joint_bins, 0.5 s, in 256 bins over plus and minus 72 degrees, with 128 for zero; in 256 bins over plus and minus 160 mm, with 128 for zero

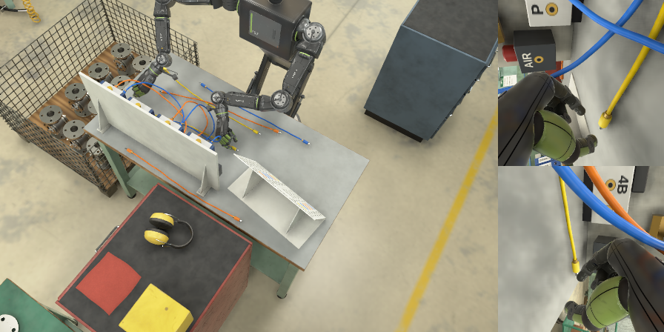R joints 79 66 -117 97 2 -46 50, 532 -469 846, 29 -69 -67, 92 39 0, 18, tips 15 24 124, 15 70 126, 7 44 74, -10 40 66, -21 39 60. L joints 60 6 -89 76 10 -109 53, 520 101 843, -4 74 -67, -100 -5 0, 17, tips 15 -25 124, 15 -70 126, 6 -44 74, -10 -40 65, -22 -39 59. Torso joints 444. Base. Camera 1390 687 2550, -42 -23 -88, -54 84 3

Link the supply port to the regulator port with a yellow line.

126 109 132 92 141 146 121 47 128 128 128 128 128 128 128 128 128 128 128 128 128 128 128 128 128 128 128 128 128 128 47 128 128 128 128 128 128 128 128 128 128 128 128 128 128 128 128 128 128 128
